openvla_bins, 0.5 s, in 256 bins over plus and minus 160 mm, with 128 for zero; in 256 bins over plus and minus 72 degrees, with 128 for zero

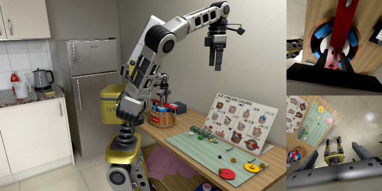R 295 -125 826, 2 95 30, -13 30 -95, 110. L 163 60 1580, 2 95 30, 80 -20 57, 40. Base. Camera 712, -2 -95 -30

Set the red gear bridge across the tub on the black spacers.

128 128 128 128 128 128 255 128 129 129 128 128 128 122 128 128 128
